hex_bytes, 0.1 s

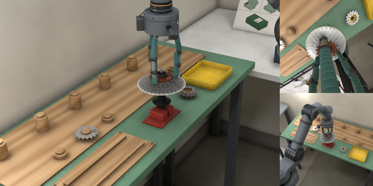R 46 626 1260, 0 100 0, 47 1 88, 72. Base. Camera 775, -1 48 88, 100 3 0

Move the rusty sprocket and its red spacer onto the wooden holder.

7FD7FE7F58008008007C0800800800
